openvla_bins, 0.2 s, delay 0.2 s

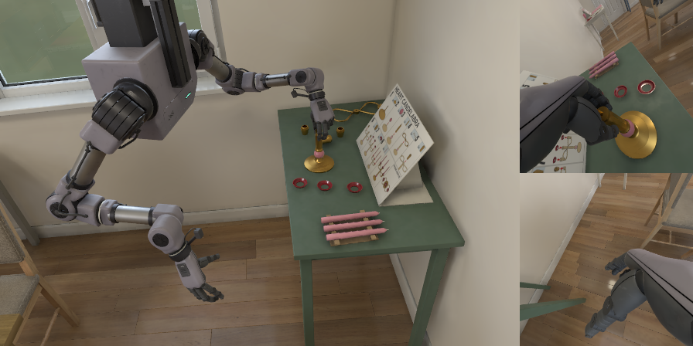R -127 307 1188, 57 28 77, 7 92 -38, 96, tips 15 -12 123, 26 105 124, 5 106 125, -16 106 122, -40 102 103. L 233 -152 1581, 9 77 63, -25 -60 76, 28, tips 17 -25 124, 22 -68 126, 5 -67 125, -12 -43 56, -28 -40 51. Base. Camera 1033, -10 -78 -62

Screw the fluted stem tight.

128 128 128 128 128 128 255 128 128 128 128 128 128 128 128 128 128 128 128 128 128 128 128 128 127 121 73 81 83 128 128 128 128 129 127 128 127 128 128 128 132 129 129 130 128 128 128
